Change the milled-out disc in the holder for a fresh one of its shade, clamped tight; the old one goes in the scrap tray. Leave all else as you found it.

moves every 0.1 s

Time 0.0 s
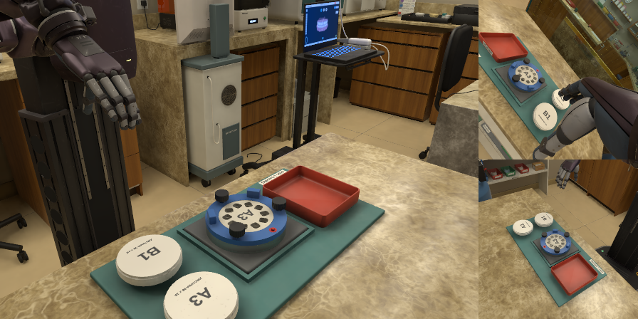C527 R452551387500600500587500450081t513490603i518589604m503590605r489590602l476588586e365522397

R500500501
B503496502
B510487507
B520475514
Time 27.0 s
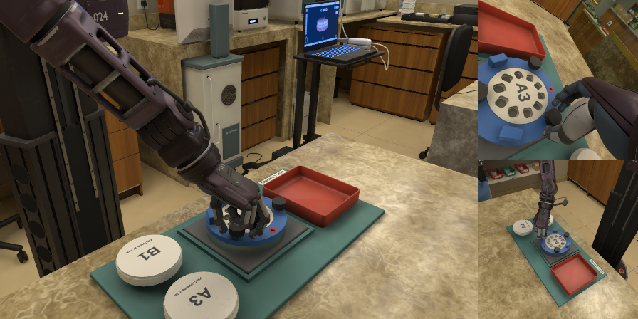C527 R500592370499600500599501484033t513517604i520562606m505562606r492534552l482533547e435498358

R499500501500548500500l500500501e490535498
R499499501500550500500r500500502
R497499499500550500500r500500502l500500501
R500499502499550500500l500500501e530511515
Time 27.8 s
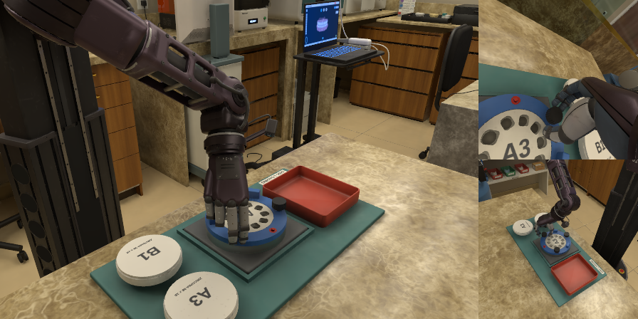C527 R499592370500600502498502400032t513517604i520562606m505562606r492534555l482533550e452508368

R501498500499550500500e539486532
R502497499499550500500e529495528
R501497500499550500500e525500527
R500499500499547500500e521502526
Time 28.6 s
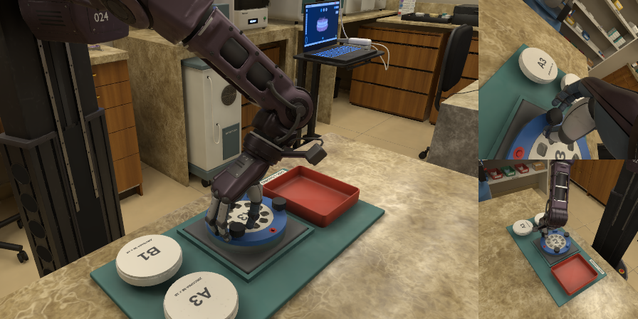C527 R500592370500600500415500447032t513517604i520562606m505562606r492534555l482533550e468506384

hold
Rt500505500i500494500m500494500
hold
Ri500494499m500494499
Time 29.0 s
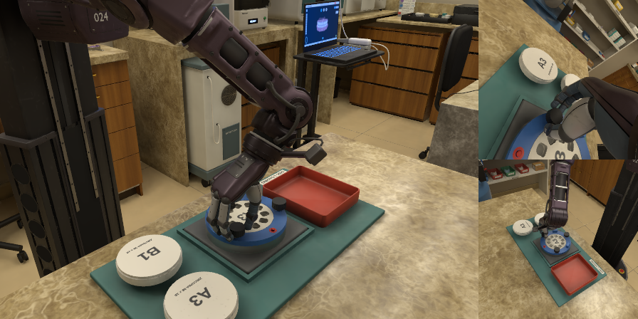C527 R500592370500600500415500447023t513521604i520557606m505557606r492534555l482533550e468506384

Rt500504500i500495499m500495499
Rt500504500i500496500
Rt500501500i499500500m500499500
Rt502520493i498491497m500490496r500500499l500500499
Rt505538480i497482492m499482490r500500497l500500498
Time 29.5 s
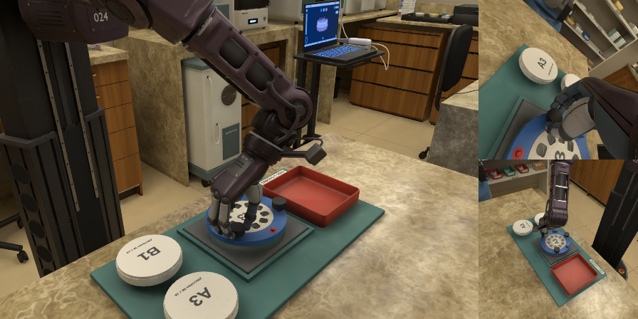C527 R500592370500600500415500447018t513524604i520554605m505554605r492534555l482533549e468506384

R500499501500497500500t506543473i497478490m499478487
R499499501500480500500t505538478i497480492m500481490l501500498e500486499
R499499501500462499500t503532484i498482493m502484493r500500498l501501498
R499499500500452499500t502529487i498484494m499485494r500500498
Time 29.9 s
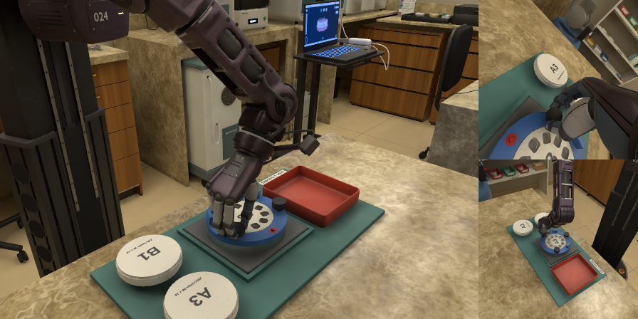C527 R500592370501600500440501420016t513525604i521553605m507554605r492534552l483533546e468501383

R500499500500450500500t503528487i498486495m497485494r500500498l500500498e487486483
R499500500500450501500t503525490i497489496m499488495r500500498l500500498e476498472
R499500501500450500500t502521492i498491497m500490496r500500498
R499499501500450499500t501517495i498492498m500492497r500500498l500500498
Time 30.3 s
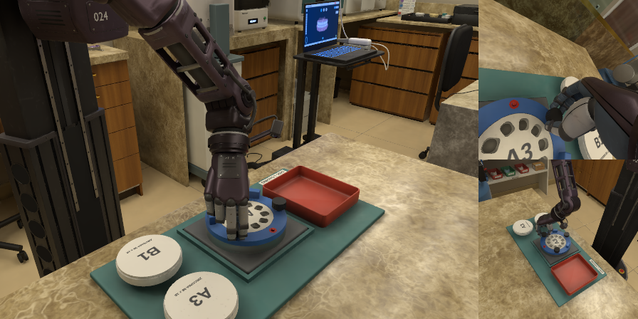C527 R500592370500600501508501400017t513524604i520553605m504553605r492534549l482534544e460497374

R500500501500450500500t500515495i499493498m500493497r500501498l500501499
R500500501500450500500
R500499501500450500500t500516495
R500499501500451500500t501521493i498490497m500491496r499501499l500501499
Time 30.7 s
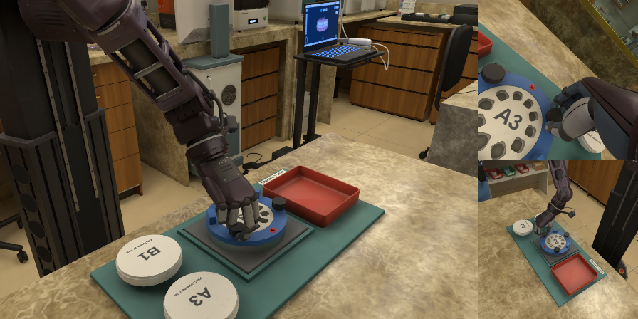C527 R500592370499600501573501431017t513524604i521553605m504553605r492535548l482534543e448495365

R500499500500451500500t502527489i497487495m500487494
R500499500500450500500t502528488
R500500501500453499500
R500499500500470499500i498487495
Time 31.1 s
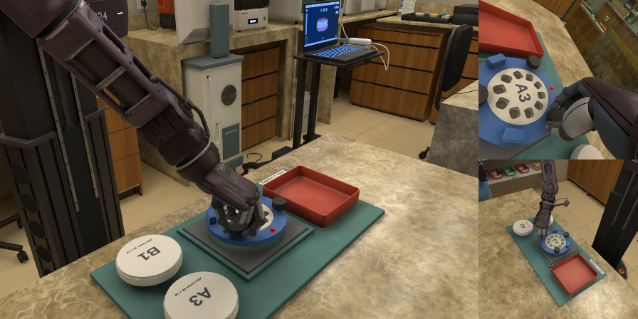C527 R499592370499600500600501492016t513525604i520554605m504553605r491536547l482535543e437496359

hold
Rt501525490m500488495
Rt501522492i498489496m500490496
Rt500516495i498492498m501492498
Rm501493497
Rt500518494i499491497m500492497
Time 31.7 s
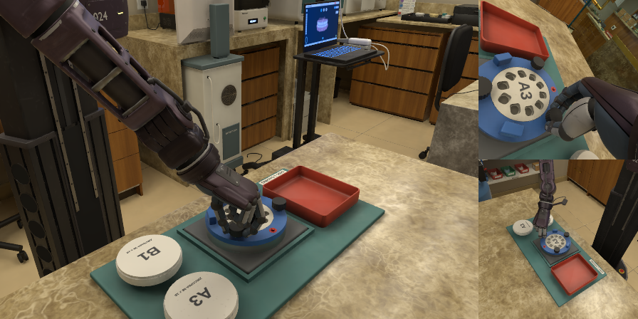C527 R500592370499600500600501495017t513524604i520553605m505553605r491536547l482535543e436496358

Rt499515495i499493497m500493497
Rt500508498i499496499m500497499
Rt500500501i499500500m501500500
Rt500498500i500502500m500502500
Rt500496500i500504500m500504500
Rt499494499i500508500m500508500r500500501l500500501
Rr500499504l501497503
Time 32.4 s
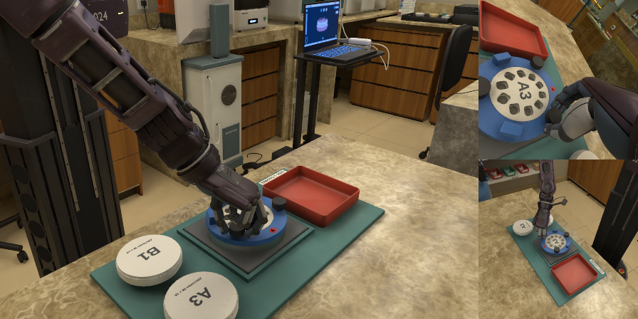C527 R500592369499600500600501495026t513519605i520558605m505558605r491536547l482535543e436496358

Rt500497500i500503500m500504500r500499503l500499504
Rr500499505l501498503
R500499502500511500500t500501500r500499504l500500504e493509496
R500500502500530499500r500499504e485523495
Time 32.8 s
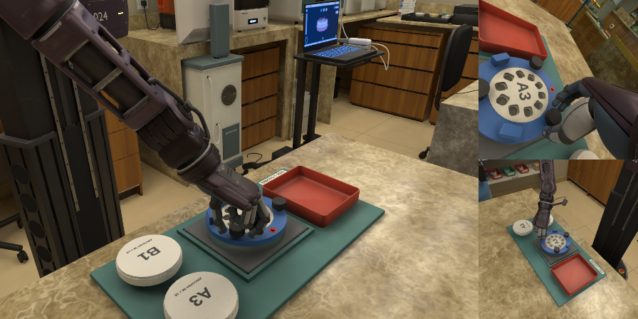C527 R500592370500600500599500490033t513516604i520562605m505562605r491534553l482533547e435497358

R499500501500544500500r500500502e486532496
R498499500500549500500r500500501l500500501
R499499501500550500500r500500501
R500500502500550500500e526513513
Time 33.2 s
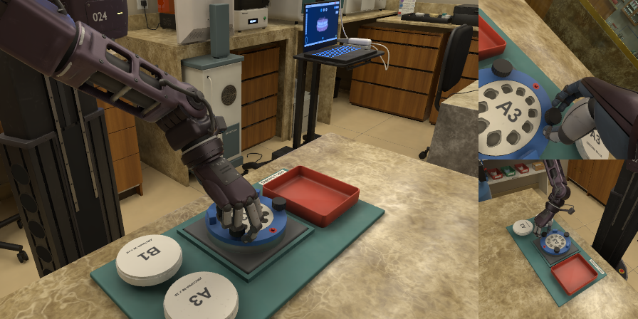C527 R500592370500600501571501430032t513517604i520561605m505562605r491534555l482533549e435508358

R500500501500549500500l501500501e531508516
R500500501499549501500e537500520
R500500501499550501500e543490525
R501499501499550500500e546483530
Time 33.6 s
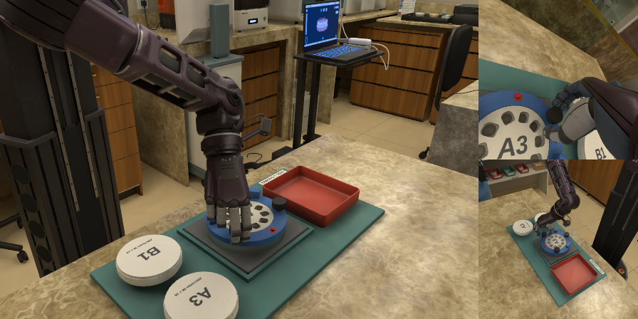C527 R499592370500600502508502400032t513517604i520561605m505562605r491534556l482533550e449509366

R501498500499550500500e542481532
R500497499499551500500e534489530
R501497499499551500500e526498527
R500498500499550500500e524503527
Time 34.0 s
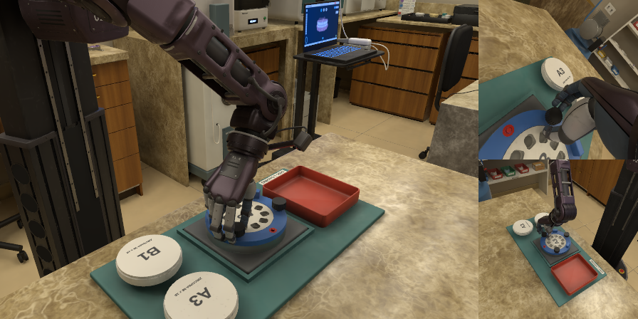C527 R499592370500600501439501421032t513517604i520561605m505562605r491534556l482533550e464504378

R501498501499539500500e518502523
R501498502500519500500
R500499502500505500500
hold
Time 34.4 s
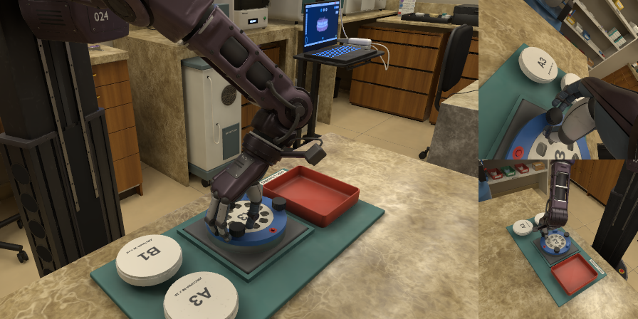C527 R500592370501600500415501447032t513517604i520561605m505562605r491534556l482533550e468505384

hold
Rt500504500i500496500m500495500
hold
R499499501t500504500i500496500m500495500
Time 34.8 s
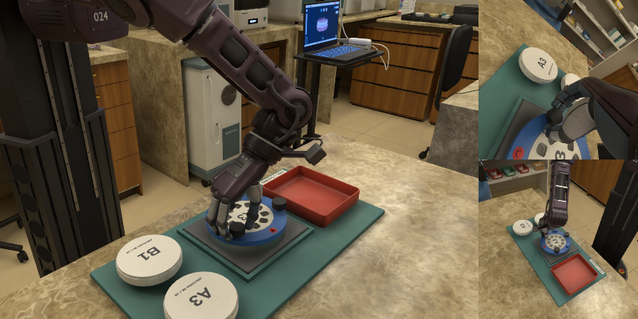C527 R500592370501600500415501447026t513520604i520559605m505558605r491534556l482533550e468505384

Rt500504500i500496500m500495500
Ri500496500m500496500
Rt500499500i499500500m500499500
Rt502520494i499492498m500491496r500500499l500500499
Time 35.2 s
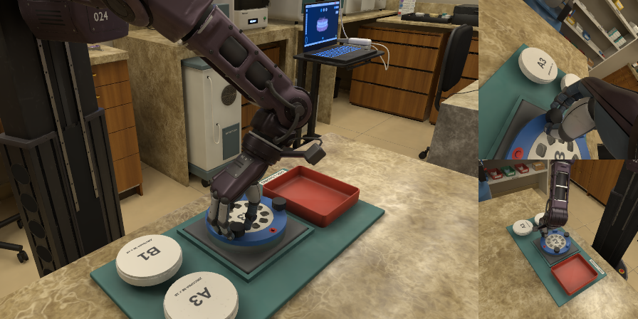C527 R500592370501600500415501447022t513521604i520555605m505555606r491534556l482533550e468505384

Rt505538481i497482493m499482490r500500497l500500498
R500499501500497500500t507547468i497475488m499475485
R499499500500480500500t507544470i497477489m499477486l501500498
R499499500500462500500t506542474i497476489m500477488r500500498l501500498
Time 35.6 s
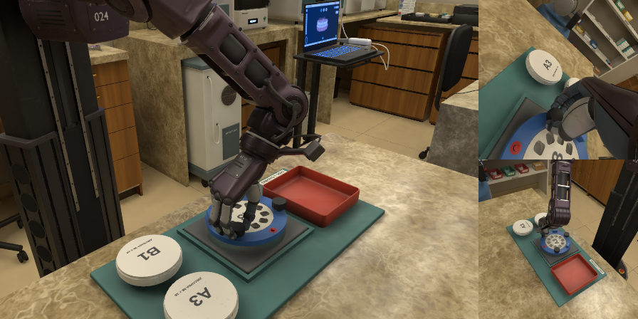C527 R500592370500600500427501432016t514525604i519554605m504553604r492534553l482533548e468503383

R499499500500452500500t503536481i498480492m500481491r500500498
R499499500500450500500t502532484i497483493m500484492r500500498l500500498e487483484
R500499500500449500500t502529487i497487495m498485493r500500498l500500498e477495473
R500500501500450500500t502524491i499490497m496488495r500500498
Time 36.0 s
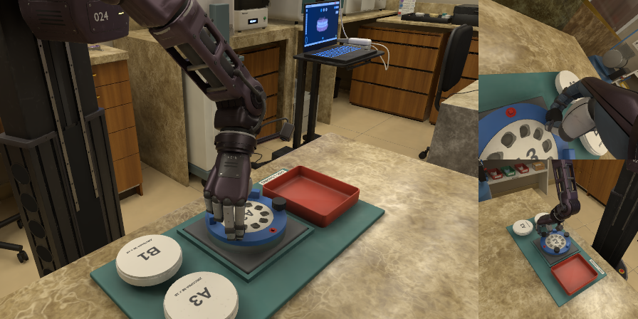C527 R500592369500600501490501401017t513524604i520553605m507554605r492533550l482533545e462498376

R499500501500450500500t501517494i500494498m497491496r500500498l500500498
R499499501500449500500t501513496i499496499m499493498r500501498
R500499501500450500500t500512497m500494498l500501499
R500499501500450500500t501516495i499493498m500492497r500501499l500501499
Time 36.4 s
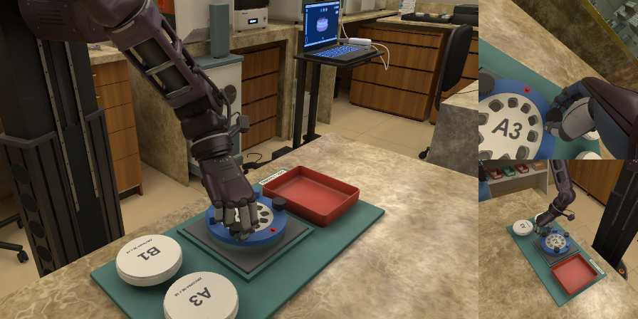C527 R500592370499600501558501419018t513523604i520554605m505554605r492534548l482534544e452494368

R499499501500450500500t502524492i498489497m499488495r500501499
R499499500500450499500t502528489i498487496m499486494l500501499
R499499500500450500500t502530487i498486495m499485493r500501499
R500500500500453500500t502528488m500486494
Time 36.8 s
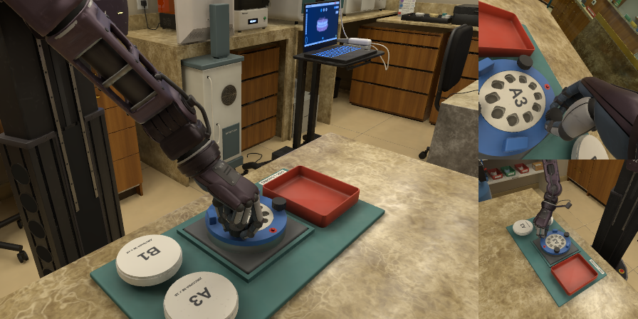C527 R500592370499600500598501478016t514524604i520554605m504553605r492535547l482535543e439495359

R500499500500471499500t501526489i498487495m500487494r500501499
R500499500500489499500t501524491i498489496m500489495
Rt500521492i498490496m500490495
Rt500519493i498491497m501491496
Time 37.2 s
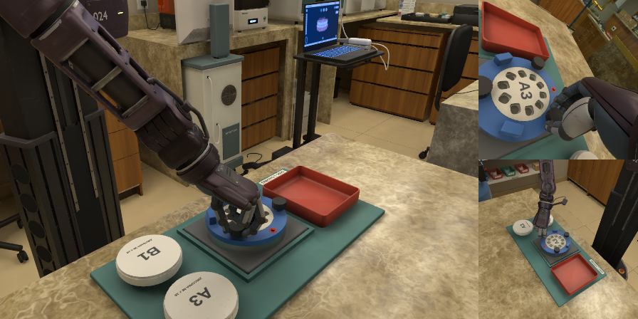C527 R500592370500600500600500496017t514524604i520554605m504553605r492536547l482535543e436496358

Rt499514495i498493498m501493497
Rt499512497i499494499m500494498
Rt499513496i499494498
Rt499519494i499491497m500491496
Rt500510497i499495498m500495498
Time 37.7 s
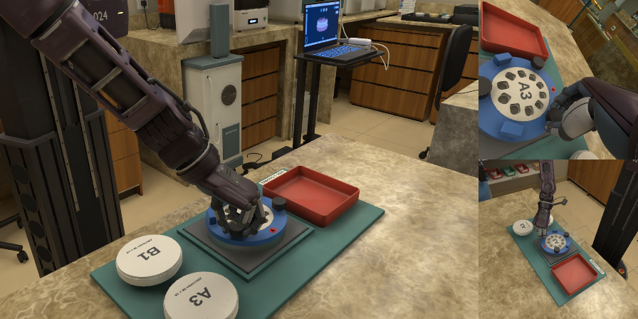C527 R500592370500600500600500496018t514524604i520554605m505553605r492536547l482535543e436496358

Rt500499500i499500500m501500500
Rt500498500i500503500m500502500
Rt500496500i500504500m500504500
Rt499494500i500507500m500508500r500500501l500500501
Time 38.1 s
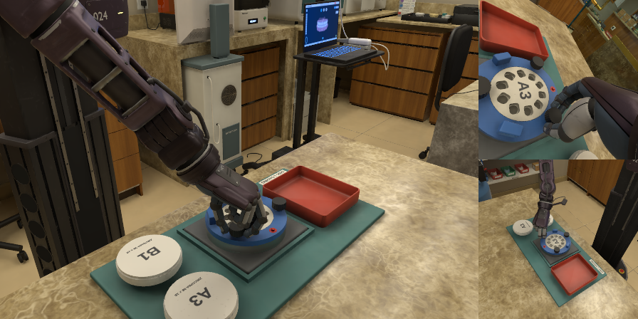C527 R500592369500600500600500496024t514520604i520557605m505557605r492536547l482535543e436496358

Rr500498505l500498504
Rt499497500i500503500m500504500r500499504l500499503
Rt499500500r500498504l501498503
R500499502500511500500r500499504l501499504
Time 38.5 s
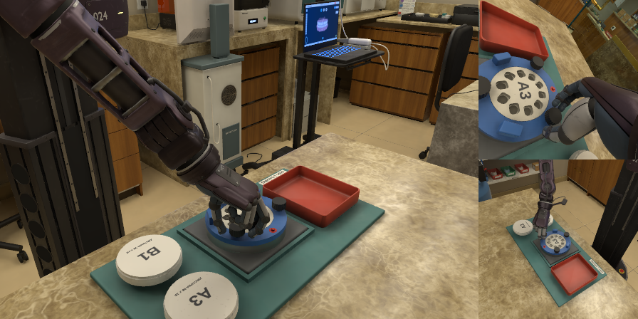C527 R500592369500600500600500494033t513516604i520561605m505562605r492534552l482533546e436496358

R500499502500530500500
R500500502500544500500r500501503
R499500501500549500500r500500501e486543497
R499500501500550500500r500500501
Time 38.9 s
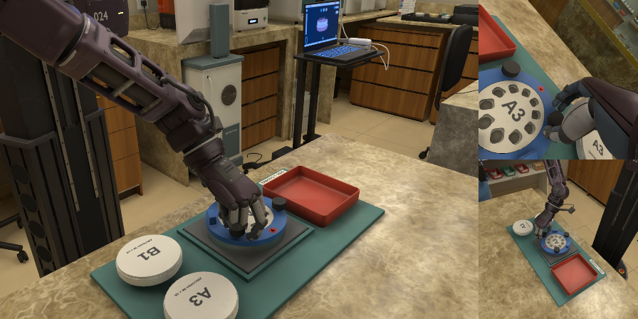C527 R500592370500600501578501438032t513517604i520561605m505562605r492534555l482532549e435504358

R495499497500552501500l500500501e514523509
R499499501500551500500e532506516
R502499502499549500500e540496521
R501500502499550501500e543488525
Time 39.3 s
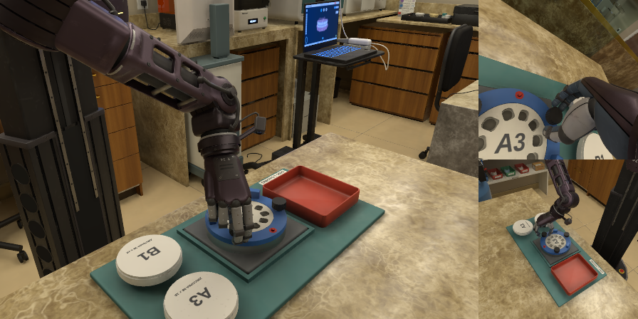C527 R500592370500600502516502401032t513517604i520561605m505562605r492534555l482532550e445509364

R500499500499550501500e542484528
R500498500499550500500e540485531
R500498500499550500500e534491530
R501498500499550500500e526498527
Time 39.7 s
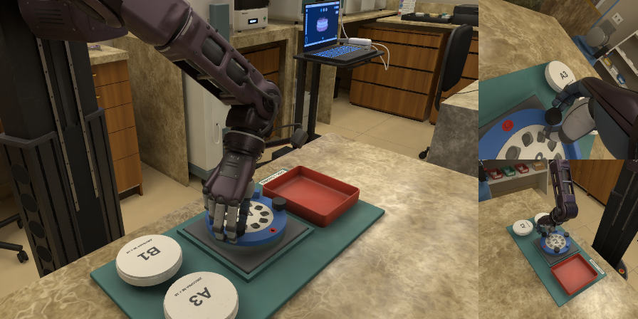C527 R499592370500600501447501415032t513517604i520561605m505562605r492534555l482532550e461504376

R500498500499551500500e523501527
R501498501500539500500e517501522
R501498502500519500500
R500499502500505500500
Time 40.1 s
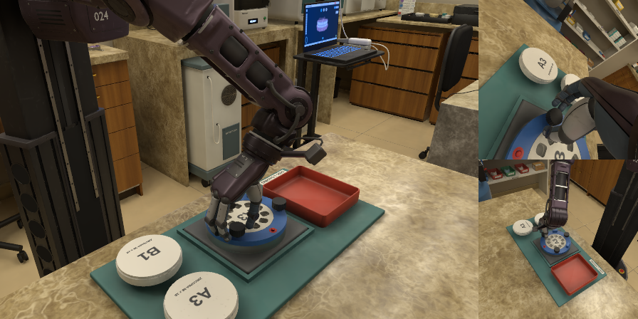C527 R500592369500600500415500447032t513517604i520561605m505562605r492534555l482532550e468505384

hold
hold
Rt500505500i500496500m500495500
hold
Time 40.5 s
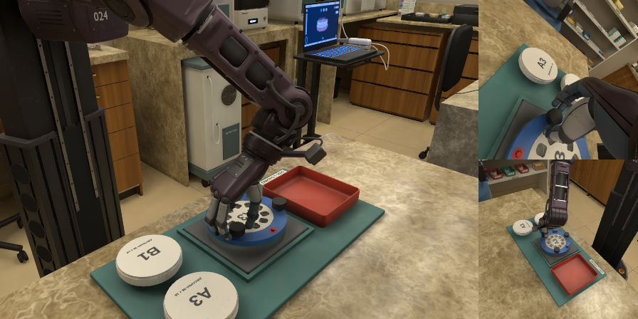C527 R500592369501600500415501447028t513519604i520560605m505560605r492534555l482532550e468505384

Ri500496500m500495500
Rt500504500i500496500m500495500
Rt500504500i500496500m500495500
Rt500501500i499500500m500499500
Rt502521493i499491497m499490495r500500499l500501499
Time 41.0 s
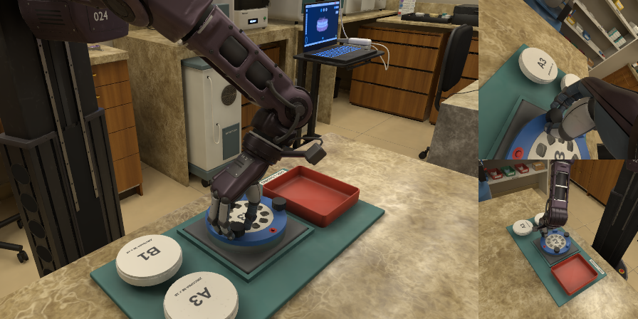C527 R500592369500600500415501447021t513522605i520555605m505555606r492534555l482532550e468505384

Rt505538480i497482493m499481490r500500497l501500498
R500499501500489500500t506544472i497478490m499477487
R499499501500470500500t506542474m499478488l501500498
R498499501500456500500t504539477i499478491r500500498l500500498
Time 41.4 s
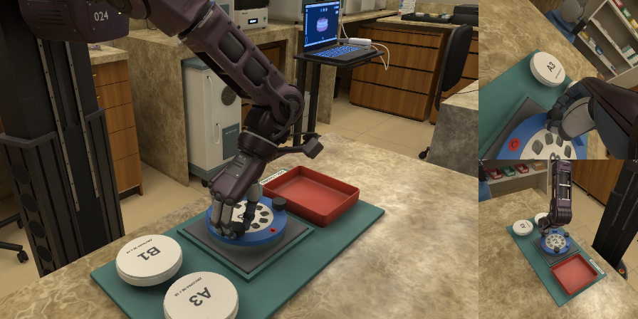C527 R500592370500600501433501426016t516525604i516555604m504553605r492534553l483533548e468502383

R498499501500451500500t501533483i501482493m500483491r500500498l500500498e486484483
R499499501500450500500t498532484i502482494m500485493r500500498l500500498e478495474
R499499501500450500500t496531485i503483494m500486493r500500498l500500498
R500499500500450499500t496529487i501485495m500487494r499500498
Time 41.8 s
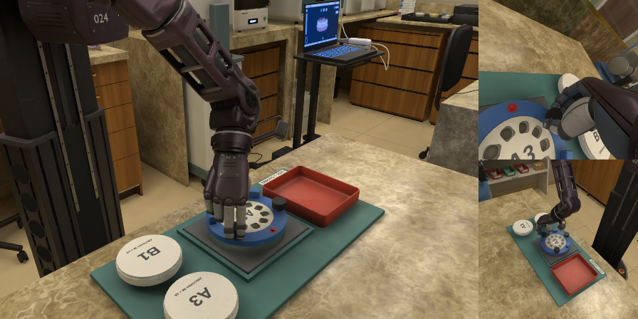C527 R500592370500600501499501400016t517525604i520554605m504553605r492533550l482533545e460498374

R500499501500450500500t494525490i500488496m500489495r499500498l500501498
R500499501500450500500t494521492i498492498m500490496r500501498
R499500500500451500500t495516494i498495498m500491496
R499499499500451500500t498514496i498496499m500492497r500501499l500501499
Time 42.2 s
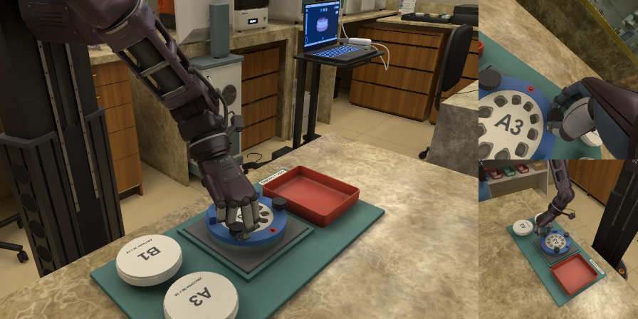C527 R500592370499600501566501425017t511524604i520553605m505555605r492534548l482534544e450495366

R499499499500450500500t499514496i499496499r500501499
R499500499500450499500t500520493i499493498m500489495
R498500499500450500500t501524491i499491497m500487495r499501499
R499500498499461500500t501526490i498490497m500485494r499501500
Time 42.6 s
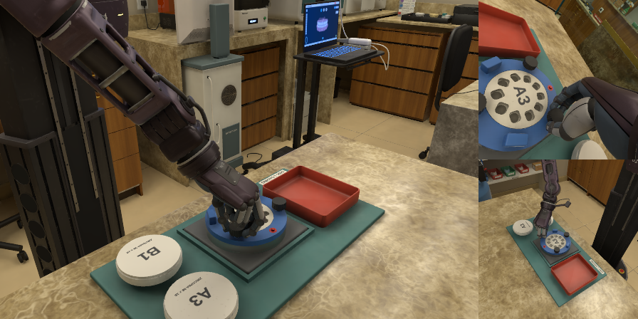C527 R500592370498600500599502486017t512525604i521553605m504555605r492535547l482535543e438496359

R500499498500480499500t502527489i498488496m500484493
Rr500501500
Rt501526489i498489496
Rt501524491i498491497m500486494
Rt501522492i498492497m500487495
Rt500520493m500488496
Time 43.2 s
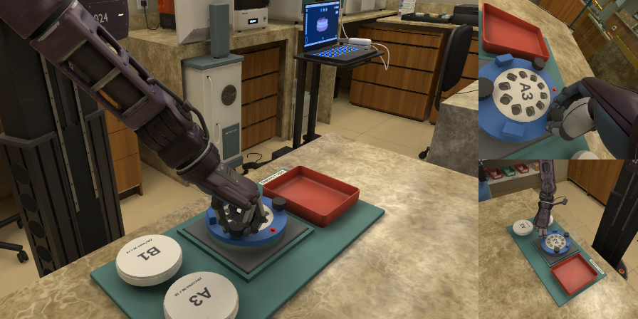C527 R500592370499600501600501496017t512524604i521553605m506555606r491536547l482535543e435496358

Rt500519494i498493498m500489496
Rt500514496i498495499m500492497
Rt500505499i499498500m500497499
Rt500499500i500501500m500501500
R500500499t500497500i500503500m500503500
Rt500496500i500505500m500505500
Rt499493499i500507499m499507499r500498502l500500501
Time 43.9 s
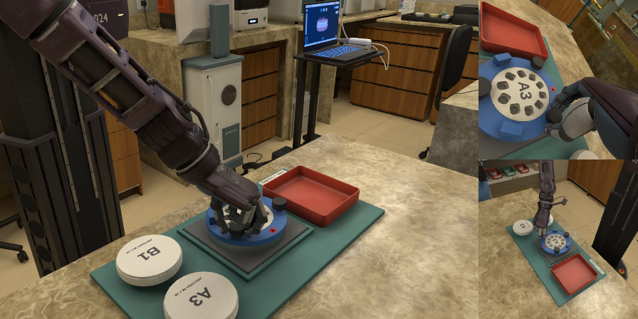C527 R500592369499600501600501495026t512520605i521557605m506559606r491536547l482535543e435496358

Rt500495500i500505500m499504500r500497503l500499504
Rt500498500i499503500m500502500r500499505
R500499502499503500500r500500503l500499502e496505498
R501499502499520500500r500500502l500500501
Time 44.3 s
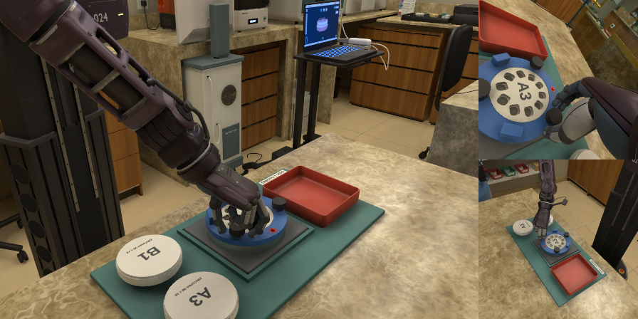C527 R500592369499600500600501490033t512517605i520561605m506562606r492534552l481533547e435497358

R500500501500538500500r500500502l500500501e484530495
R499500501500548500500e490535498
R497499499500550500500r500500502l501500501
R500498501500550500500r500500502l501500501
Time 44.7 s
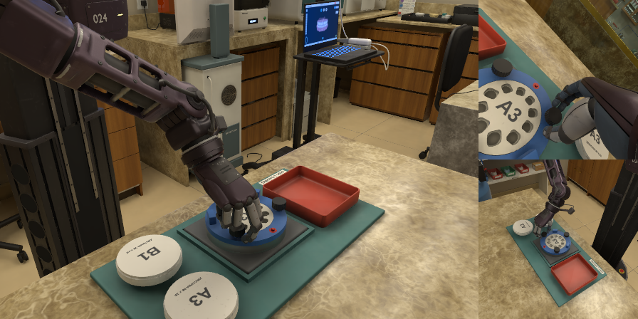C527 R499592369499600501571501430033t512517605i520562605m506562606r492534554l482533548e433508357

R501500502499550500500l501500501e529509514
R500500501499550500500l500500501e536502518
R500500501499550500500r500500501l500500501e541492522
R501499501499550500500e544485527
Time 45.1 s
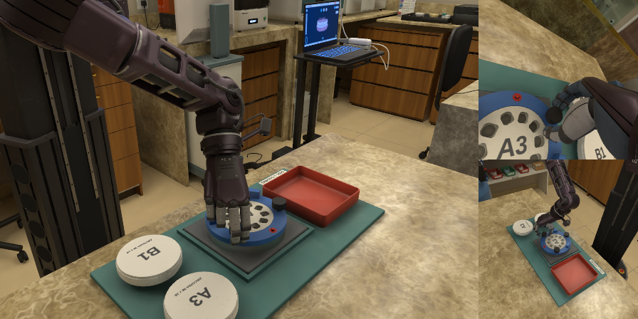C527 R499592370500600502507502400033t512517605i520562605m506562606r492534555l482533549e447509365

R501498500499550500500e543483530
R501498500499550500500e539483532
R501498500499550500500e532492530
R501497500499550500500e524500526
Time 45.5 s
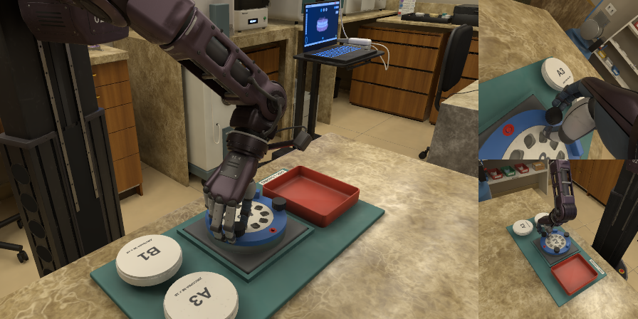C527 R499592370500600501439501421033t512517605i520562605m506562606r492534556l482533549e462504377

R501498500499547500500l500499501e521504525
R501498500499529500500
R501498501500511500500e507501508
R499499501500502500500
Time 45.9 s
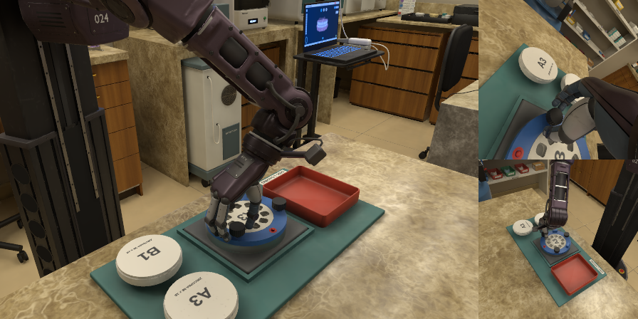C527 R500592369500600501415501447033t512517605i520562605m506562606r492534556l482532550e468505384

hold
hold
Rt500505500i500495500m500494500
R501499501
Rt500505500i500495500m500494500
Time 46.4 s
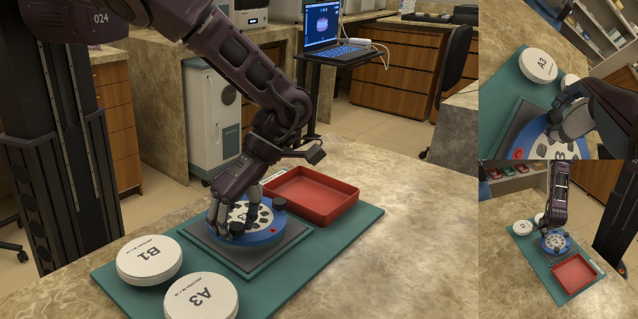C527 R500592369501600500415501447025t512520605i520558605m506558606r492534556l482532550e468505384

R500499502t500505500i500495500m500495500
Ri500496500
Rt501510497i499496499m499494497r500500499l501500499
Rt503530487i498486495m499485492r500500498l501501498
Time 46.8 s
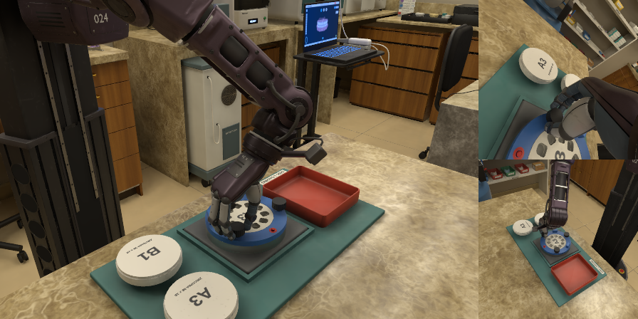C527 R500592369501600500415501447019t513523604i520555605m505555606r492534555l482532550e468505384

Rt506542475i497479490m499478487r500500497
R499499501500489500500t504534482i498483493m499482491l501500498
R499498501500470500500t502525489i498488496m500486494r500500498l500500498
R498498501500456500500t502527488i498488496m502484493r500500498
